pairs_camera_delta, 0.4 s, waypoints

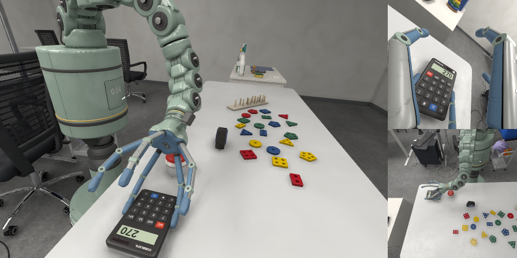R -98 135 346, -25 73 -64, -91 6 42, 165, tips 0 -89 191, 84 -27 192, 52 71 192, -53 73 191, -86 -28 191. Camera 365, 4 -89 -45

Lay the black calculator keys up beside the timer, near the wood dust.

position x=+1 y=+0 z=+0 rotation rx=+0.1 ry=-0.1 rz=-0.3 grip=+12 thumb thumb_x=+0 thumb_y=-17 thumb_z=-2 index index_x=+17 index_y=-6 index_z=-3 middle middle_x=+10 middle_y=+14 middle_z=-3 ring ring_x=+5 ring_y=-7 ring_z=+6 little little_x=+8 little_y=+3 little_z=+6
